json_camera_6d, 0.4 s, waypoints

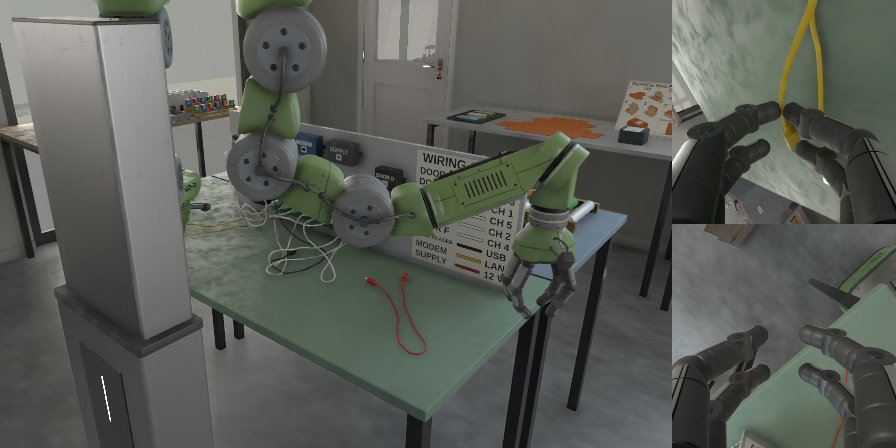R 340 138 941, 0 93 38, -100 3 -8, 24, tips 19 -20 147, 18 20 147, -18 20 147, -18 -20 147. L -490 1 1662, -34 42 84, 11 91 -41, 0, tips 18 6 145, 18 -10 146, -18 -19 147, -18 18 146. Base. Camera 665, 0 -93 -37
{"right": {"position": [0.340, 0.138, 0.941], "rotation": [0.086, 0.375, -0.923, -0.996, 0.035, -0.079], "gripper": 0.024, "thumb": [0.019, -0.020, 0.147], "index": [0.018, 0.020, 0.147], "middle": [-0.018, 0.020, 0.147], "ring": [-0.018, -0.020, 0.147]}, "left": {"position": [-0.490, 0.001, 1.662], "rotation": [0.933, 0.050, 0.357, 0.108, 0.906, -0.410], "gripper": 0.000, "thumb": [0.018, 0.006, 0.145], "index": [0.018, -0.010, 0.146], "middle": [-0.018, -0.019, 0.147], "ring": [-0.018, 0.018, 0.146]}, "base": [0.000, 0.000, 0.000]}

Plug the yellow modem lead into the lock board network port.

{"right": {"position": [0.340, 0.138, 0.941], "rotation": [0.086, 0.374, -0.923, -0.996, 0.036, -0.079], "gripper": 0.024, "thumb": [0.019, -0.019, 0.146], "index": [0.018, 0.021, 0.147], "middle": [-0.018, 0.021, 0.146], "ring": [-0.018, -0.021, 0.146]}, "left": {"position": [-0.491, 0.001, 1.662], "rotation": [0.957, -0.010, 0.291, 0.132, 0.906, -0.401], "gripper": 0.000, "thumb": [0.018, 0.001, 0.142], "index": [0.018, 0.003, 0.140], "middle": [-0.018, -0.020, 0.147], "ring": [-0.018, 0.017, 0.146]}, "base": [0.000, 0.000, 0.000]}
